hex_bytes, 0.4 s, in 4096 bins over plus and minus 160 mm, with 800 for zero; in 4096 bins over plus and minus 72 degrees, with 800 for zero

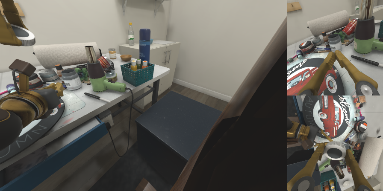R -289 13 256, -31 94 13, -44 -27 86, 57. L -295 175 278, -28 21 94, 96 -1 29, 0. Camera 254, 1 59 81, 100 -1 0

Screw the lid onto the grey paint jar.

7F87FA7F47FE8047968667E97FD896800800800999
